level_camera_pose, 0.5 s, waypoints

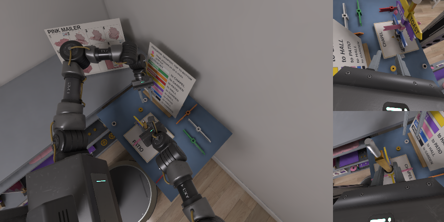R -89 750 226, -45 71 55, 78 1 63, 26. L -96 805 403, 20 71 -67, -96 -1 -29, 39. Base. Camera 961, 2 92 38, 100 -2 0
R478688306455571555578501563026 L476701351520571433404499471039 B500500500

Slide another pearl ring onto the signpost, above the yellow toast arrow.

R478694306456571555578500563000
